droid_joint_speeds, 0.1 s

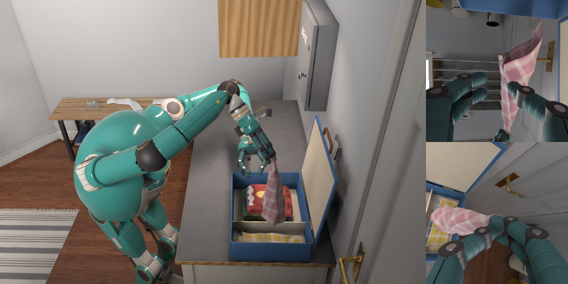R joints 140 36 -73 67 73 -99 103, 626 -19 454, 67 -16 -72, 48 -65 59, 0, tips 0 -4 145, 12 -2 146, -12 4 148. L joints 78 84 -51 124 -93 15 95, 531 85 276, 51 -82 -25, 85 53 1, 24, tips 0 21 145, 12 -20 147, -12 -20 147. Torso joints 423. Base. Camera 940 -883 1187, -41 69 -59, 88 48 -4

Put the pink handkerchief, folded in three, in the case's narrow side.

[0.03, -0.19, -0.07, -0.23, -0.13, -0.14, 0.42, 1.00, 0.000, 0.000, 0.000, 0.000, 0.000, 0.000, 0.000, 0.000, 0.000, 0.04, -0.14, 0.01, -0.04, -0.26, 0.09, 0.24, 0.81, 0.000, 0.000, 0.000, 0.000, 0.000, 0.000, 0.000, 0.000, 0.000, 0.000, 0.000, 0.000, 0.00]
